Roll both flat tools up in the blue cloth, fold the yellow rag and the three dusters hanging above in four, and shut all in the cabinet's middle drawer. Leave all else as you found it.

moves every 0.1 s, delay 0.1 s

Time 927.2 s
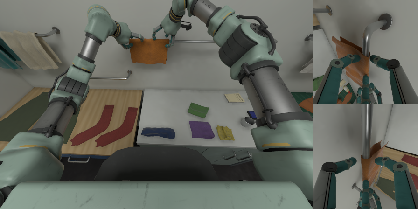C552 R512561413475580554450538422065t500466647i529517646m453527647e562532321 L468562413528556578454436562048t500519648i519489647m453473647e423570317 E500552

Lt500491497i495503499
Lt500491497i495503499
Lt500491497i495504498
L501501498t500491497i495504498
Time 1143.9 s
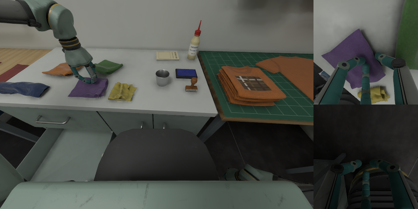C551 R606695260500600500451500413024t500480647i518510646m483510647e641582233 L421580352499600496505504600019t500533650i509495646m491495646e392504293 E500552

hold
Lt500498500
hold
L499501499500500500500t500485496i496502500m504502500
L499501498501500500500
L499500499503500499500t500488497i496502500m504502500
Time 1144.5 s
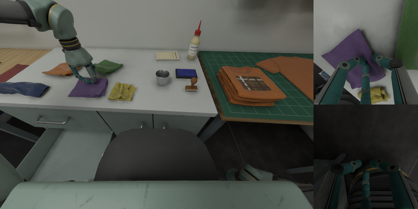C551 R606695260500600500451500413024t500480647i518510646m483510647e641582233 L420581352499600496505504600009t500521648i507496647m493496647e392505293 E500552

Lt500493499i495503500m505503500
L500499499503500500500t500498499i497503499
L500500499502500500500i499501499m506503499
Lt500490496i490507494m510505494
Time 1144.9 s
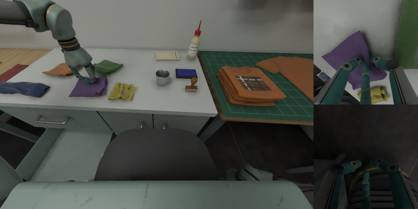C551 R606695260500600500451500413024t500480647i518510646m483510647e641582233 L421580352500600499505501600006t500520648i507496648m496498648e391504292 E500552

Lt500483493i482511488m516509488
Lt500481491i476513483m521511483
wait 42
L499496498
L499492497499500500500
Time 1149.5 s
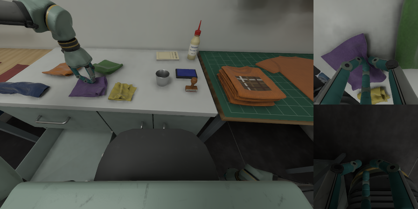C551 R606695260500600500451500413024t500480647i518510646m483510647e641582233 L421581352500600499505501600001t500515646i506498647m496499647e390504292 E500552

L499487496
L499484495498500500500e501496498
L499483495
L499482495498500500500
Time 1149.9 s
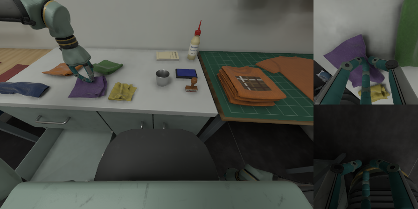C551 R606695260500600500451500413024t500480647i518510646m483510647e641582233 L420577351500600498505502600001t500515646i507498647m496499647e391503290 E500552

L499483495
L499483495498500500500
L499485495
L500487496
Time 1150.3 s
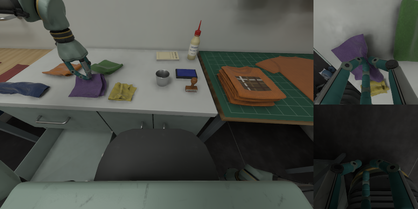C553 R605699258500600500451500413024t500480647i518510646m483510647e641586231 L420577348500600496505504600001t500515646i507498647m496499647e390505287 E500552

L500491497499500500500
hold
hold
hold
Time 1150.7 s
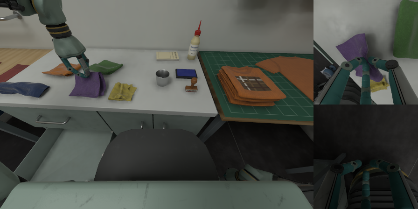C553 R605699258500600500451500413024t500480647i518510646m483510647e641586231 L420573347500600495505505600001t500515646i507498647m496499647e391503287 E500552

hold
L499495497
L499491495
L499484492499500500500
L498480489
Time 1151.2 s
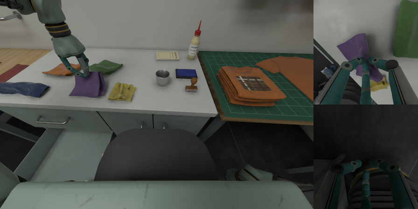C553 R605699258500600500451500413024t500480647i518510646m483510647e641586231 L420572346500600495505505600001t500515646i507498647m496499647e391502285 E500552

L498477487498500500500
L497477485
L497477485498500500500
L497478484
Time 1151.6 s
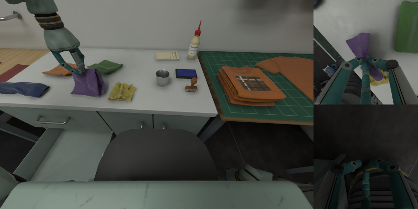C553 R605699258500600500451500413024t500480647i518510646m483510647e641586231 L419566343500600493505507600001t500515646i507498647m496499647e392500283 E500552

L496479484
L495480483
L493481482
L492481481e492496483
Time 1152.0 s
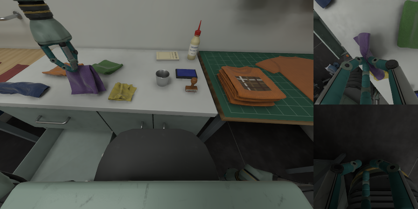C553 R605699258500600500451500413024t500480647i518510646m483510647e641586231 L418559337500600492505508600001t500515646i507498647m496499647e391495276 E500552

L491482481
L490484481501500500500
L491487484
L493490487
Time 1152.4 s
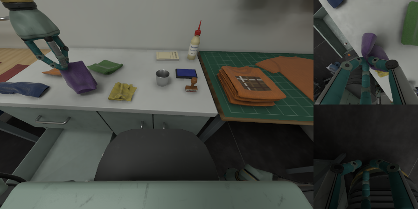C551 R606695260500600500451500413024t500480647i518510646m483510647e641582233 L416550334500600492505508600001t500515646i507498647m496499647e389491274 E500552

L495494492
hold
hold
hold
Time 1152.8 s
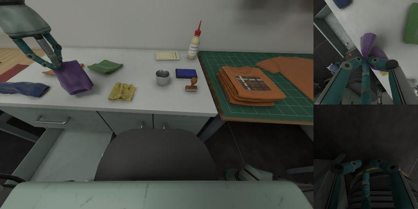C551 R606695261500600500451500413024t500480647i518510646m483510647e641582233 L414548331500600493505507600001t500515646i507498647m496499647e387490271 E500552

hold
hold
hold
hold
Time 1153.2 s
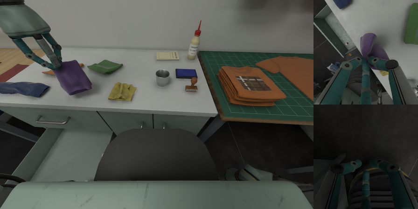C551 R606695260500600500451500413024t500480647i518510646m483510647e641582233 L414548331500600493505507600001t500515646i507498647m496499647e387490271 E500552

hold
hold
hold
hold
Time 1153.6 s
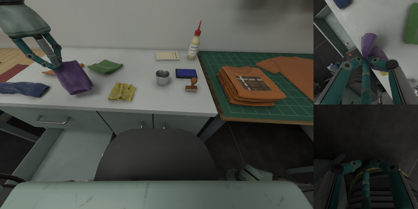C551 R606695260500600500451500413024t500480647i518510646m483510647e641582233 L414548331500600493505507600001t500515646i507498647m496499647e387490271 E500552

hold
hold
hold
hold
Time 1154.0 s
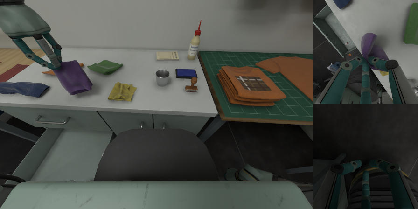C551 R606695260500600500451500413024t500480647i518510646m483510647e641582233 L414548331500600493505507600001t500515646i507498647m496499647e387490271 E500552

hold
hold
hold
hold
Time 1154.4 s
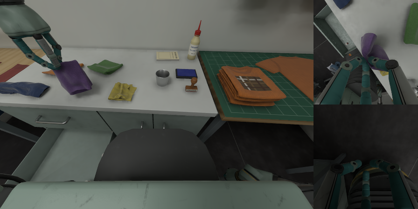C551 R606695260500600500451500413024t500480647i518510646m483510647e641582233 L414548331500600493505507600001t500515646i507498647m496499647e387490271 E500552

hold
hold
hold
hold
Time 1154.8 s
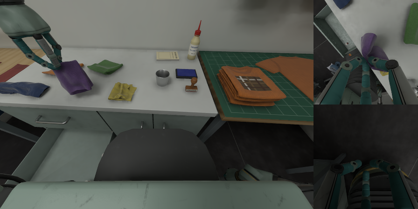C551 R606695260500600500451500413024t500480647i518510646m483510647e641582233 L414548331500600493505507600001t500515646i507498647m496499647e387490271 E500552

hold
hold
hold
Le497504502
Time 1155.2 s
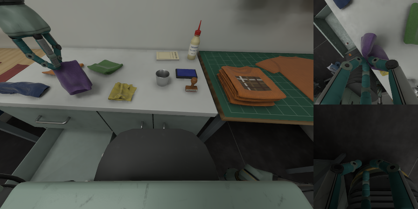C551 R606695260500600500451500413024t500480647i518510646m483510647e641582233 L414548331500600493505507600001t500515646i507498647m496499647e387490271 E500552

Le493510505
Le489516507
Le488519508
Le489519508
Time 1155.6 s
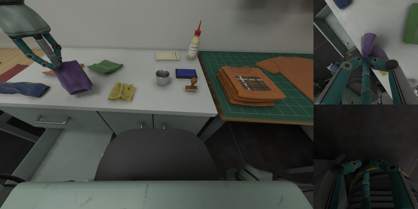C553 R605699258500600500451500413024t500480647i518510646m483510647e641586231 L414552329500600493505507600001t500515646i507498647m496499647e384498270 E500552

L498499497
L496499494
L492498489501500500500
L489499485
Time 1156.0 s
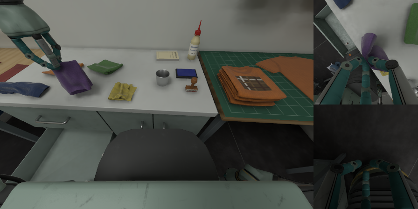C551 R606695260500600500451500413024t500480647i518510646m483510647e641582233 L414548331500600493505507600001t500515646i507498647m496499647e382497272 E500552

L485499480501500500500
L481500476501500500500e481511478
L478501472502500500500
L476502469
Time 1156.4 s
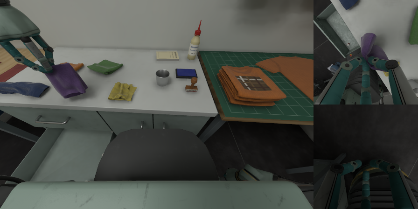C551 R606695260500600500451500413024t500480647i518510646m483510647e641582233 L410548326500600494505506600001t500515646i507498647m496499647e378499267 E500552

L475503467502500500500
L474503466
L474504466502500500500
L475504467
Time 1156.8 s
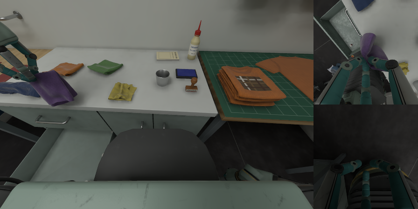C551 R606695261500600500451500413024t500480647i518510646m483510647e641582233 L401549314500600497505503600001t500515646i507498647m496499647e369506254 E500552

L476505469502500500500
L477506470502500500500
L479507472502500500500e484529475
L480509474
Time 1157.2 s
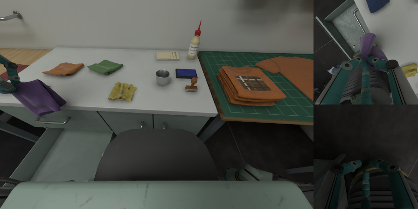C551 R606695261500600500451500413024t500480647i518510646m483510647e641582233 L394551304500600499505501600001t500515646i507498647m496499647e363514244 E500552

L481512476501500501500
L482515477501500501500
L484518479e490531480
L487519481501500500500e491532483
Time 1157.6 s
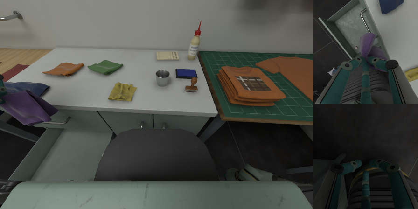C553 R605699259500600500451500413024t500480647i518510646m483510647e641586231 L387560295500600501505499600001t500515646i507498647m496499647e359529235 E500552

L488520483501500500500e493529483
L489521485e495524483
L490522486501500500500e498515479
L491523486e500507474
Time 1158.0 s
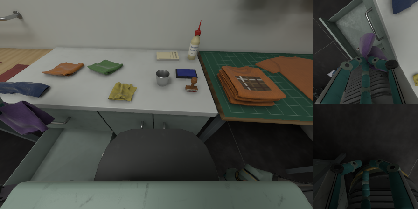C551 R606695261500600500451500413024t500480647i518510646m483510647e642582233 L384561292500600502505498600001t500515646i507498647m496499647e358532233 E500552

L490527485501500500500e502503468
L489533484501500500500e504500464
L488540484e505501464
L489543485501500500500e505503465
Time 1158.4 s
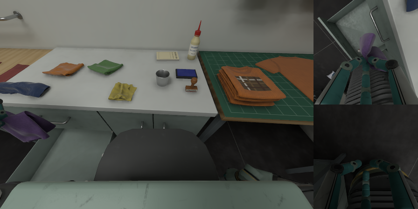C553 R605699259500600500451500413024t500480647i518510646m483510647e641586231 L380576285500600503505497600001t500515646i507498647m496499647e358538219 E500552

L491544487502500500500e505506472
L493543490
L495541493503499499500
L496540496505499499500
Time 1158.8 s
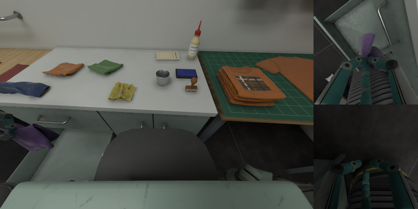C551 R606695261500600500451500413024t500480647i518510646m483510647e641582233 L377586284500600505506495600001t500515646i507498647m496499647e360535213 E500552

L497540497508500499500
L498540498510500500500
L498541498510500500500
L498541499511500500500
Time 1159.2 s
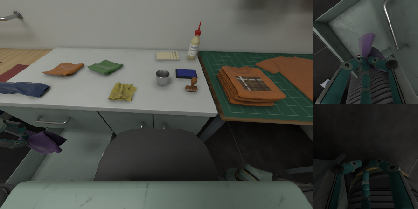C553 R606699259500600500451500413024t500480647i518510646m483510647e641586231 L376602281501599511505489599001t500515646i507498647m496499647e361541206 E500552

L498542499511500500500e505512482
L499542498511500499500e505515482
L499541498510500499500
L499541498510500499500
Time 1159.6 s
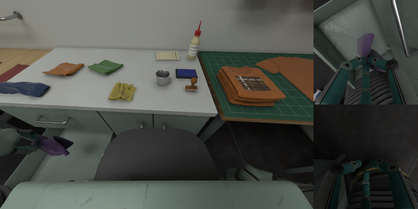C553 R605699259500600500451500413024t500480647i518510646m483510647e641586231 L375618282501597524505476597001t500515646i507499647m496499647e363546199 E500552

L499541499510500500500
L499540498511500500500
L499539500512500500500
L499538502515499499500
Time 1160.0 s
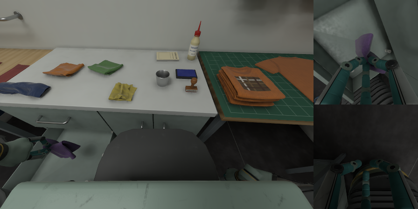C553 R605699259500600500451500413024t500480647i518510646m483510647e641586231 L375631282502594535505465594001t500515646i507499647m497499647e364550196 E500552

L500537506516499499500
L501535510517500499500e506534489
L501533513517500499500e507539490
L502530516516500499500e509545490
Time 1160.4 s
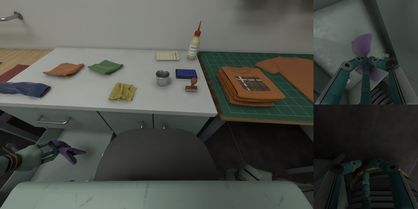C553 R605699259500600500451500413024t500480647i518510646m483510647e641587231 L375643284502586551504449586001t500515647i507499647m497499647e365560193 E500552

L502527516515500499500
L502524517513500500500
L496519514511499501500e518548489
L495516511509499501500e536569478
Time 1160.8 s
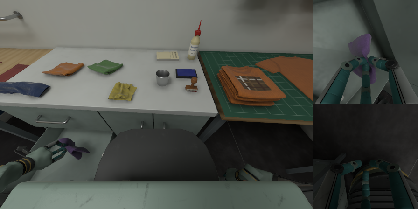C551 R606695261500600500451500413024t500480647i518510646m483510647e642582233 L376648292503577564504436577001t500515647i507499647m497499647e369570193 E500552

L502513509507500499500e548581477
L508510508506502498500e543568484
L509507507504502498500e528543494
hold
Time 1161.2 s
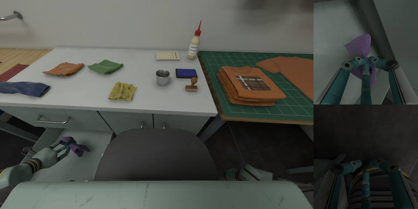C551 R606695261500600500451500413024t500480647i518510646m483510647e642582234 L376652296503571570503430571001t500515647i507499647m497499647e382591187 E500552

hold
hold
hold
hold
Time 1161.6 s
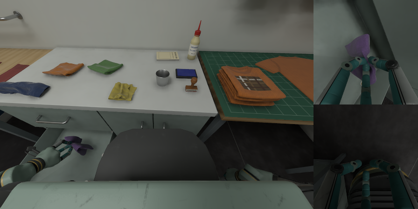C551 R606695261500600500451500413024t500480647i518510646m483510647e641582233 L376653297503571571504429571001t500515647i507499647m497499647e383593187 E500552

hold
hold
hold
hold
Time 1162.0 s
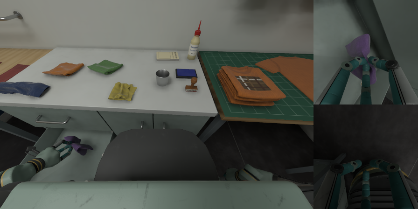C551 R606695261500600500451500413024t500480647i518510646m483510647e641582233 L376653297503571571504429571001t500515647i507499647m497499647e383593187 E500552

hold
hold
hold
hold
